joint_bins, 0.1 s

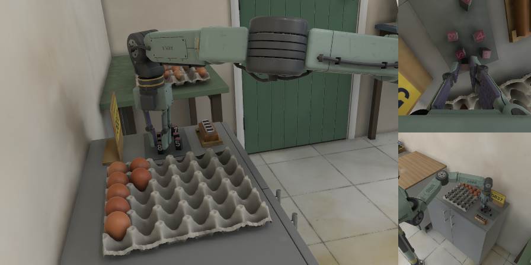R joints -29 104 98 78 75 85 54, 818 -99 44, 0 1 -100, -98 19 0, 23. Torso joints 610. Base. Camera 632 744 435, 9 -91 -41, -99 -6 -9

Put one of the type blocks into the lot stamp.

128 128 128 128 128 128 128 28 128 128 128 128
